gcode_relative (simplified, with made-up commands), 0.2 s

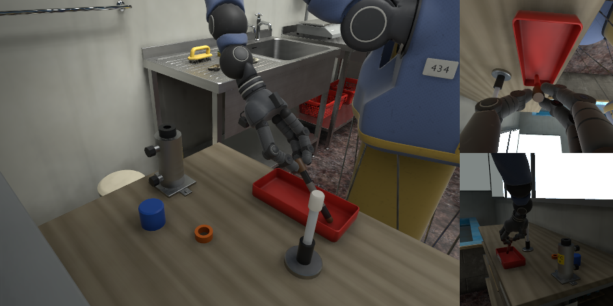R 446 -317 122, 23 67 -70, -94 33 1, 11, tips 0 -17 176, 15 17 177, -15 16 177. Base. Camera 1025 -231 474, -79 -34 -51, -41 91 2

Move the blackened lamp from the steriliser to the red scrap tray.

G91 G1 X-3.5 Y-11.7 Z-18.3 A0.0 B0.0 C0.0 S0.0
